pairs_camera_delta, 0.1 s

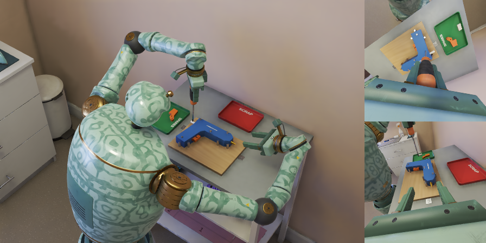R 268 71 1914, -74 -9 67, 59 -56 58, 56. L 49 -101 1939, 0 71 71, -19 -69 70, 29. Base. Camera 1514, 0 -71 -70

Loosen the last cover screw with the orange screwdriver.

R: position x=+0 y=+0 z=+0 | L: position x=-15 y=+13 z=-14 rotation rx=-0.5 ry=+20.4 rz=+20.2 grip=-29 | base forward=+0 left=+0 turn_left=+0.0
